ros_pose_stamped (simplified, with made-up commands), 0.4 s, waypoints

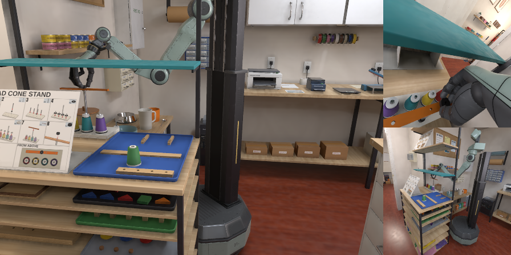R 677 -151 1096, 0 6 -100, 100 -1 0, 16, tips 18 39 148, 32 73 150, 8 75 149, -13 52 67. Base. Camera 1096 1293 1327, -57 -76 -31, -80 60 0
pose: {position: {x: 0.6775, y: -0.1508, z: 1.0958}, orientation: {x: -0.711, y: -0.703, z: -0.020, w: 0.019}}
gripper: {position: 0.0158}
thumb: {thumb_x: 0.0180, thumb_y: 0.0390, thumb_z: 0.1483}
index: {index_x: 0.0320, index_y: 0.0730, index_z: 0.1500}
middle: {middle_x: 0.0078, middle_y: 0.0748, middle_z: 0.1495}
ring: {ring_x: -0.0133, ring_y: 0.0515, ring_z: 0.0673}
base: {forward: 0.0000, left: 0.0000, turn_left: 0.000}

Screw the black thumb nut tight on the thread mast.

pose: {position: {x: 0.6777, y: -0.1511, z: 1.0970}, orientation: {x: -0.792, y: -0.610, z: -0.019, w: 0.017}}
gripper: {position: 0.0016}
thumb: {thumb_x: 0.0238, thumb_y: 0.0698, thumb_z: 0.1357}
index: {index_x: 0.0286, index_y: 0.0574, index_z: 0.1444}
middle: {middle_x: 0.0072, middle_y: 0.0612, middle_z: 0.1436}
ring: {ring_x: -0.0133, ring_y: 0.0507, ring_z: 0.0679}
base: {forward: 0.0001, left: 0.0000, turn_left: 0.000}
